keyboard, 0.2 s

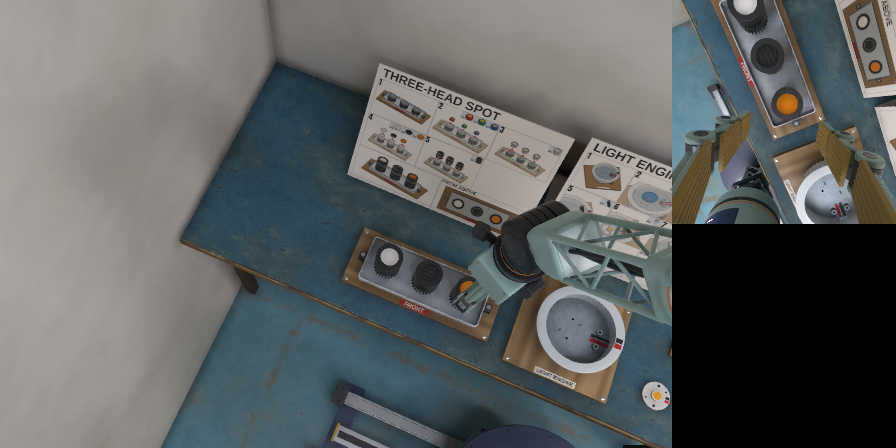R 298 1217 286, -1 100 1, 81 0 59, 92. Base. Camera 1412, 1 95 32, 100 -1 0

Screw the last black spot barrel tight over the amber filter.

> d5 r21 s10
